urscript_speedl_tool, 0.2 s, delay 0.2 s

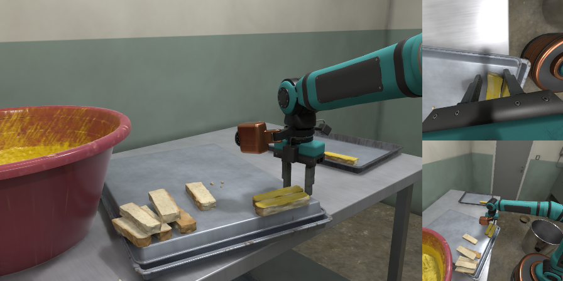R 199 367 855, 0 100 0, 71 -1 -70, 48. Camera 442, -1 27 96, 100 3 0

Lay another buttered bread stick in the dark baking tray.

speedl(in_tool([0.003, -0.071, -0.001, 0.00, 0.00, 0.00]), a=5)
rq_move(143)
